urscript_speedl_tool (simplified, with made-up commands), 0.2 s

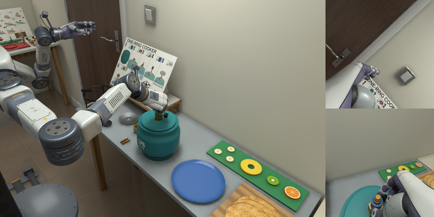R -8 582 873, 4 89 46, 100 -3 -4, 11, tips 16 28 125, 15 64 126, 6 44 68, -10 41 61, -21 40 55. L -368 362 1265, 100 3 -9, -9 8 -99, 96, tips 15 12 123, 21 -106 124, 4 -106 125, -13 -107 122, -28 -104 102. Base. Camera 820, 1 56 83, 100 -2 0

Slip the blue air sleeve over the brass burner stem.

right: speedl(in_tool([0.000, 0.000, 0.000, 0.00, 0.00, 0.00]), a=5)
right: rq_move(198)
right: set_thumb([-0.003, -0.078, 0.013])
right: set_index([0.001, 0.099, 0.014])
right: set_middle([-0.002, 0.018, 0.116])
right: set_ring([0.000, 0.000, 0.000])
right: set_little([0.000, 0.000, 0.000])
left: speedl(in_tool([0.000, 0.000, 0.000, 0.00, 0.00, 0.00]), a=5)
left: rq_move(0)
left: set_thumb([0.000, 0.000, 0.000])
left: set_index([0.000, 0.000, 0.000])
left: set_middle([0.000, 0.000, 0.000])
left: set_ring([0.000, 0.000, 0.000])
left: set_little([0.000, 0.000, 0.000])
set_base([0.000, 0.000, 0.00])
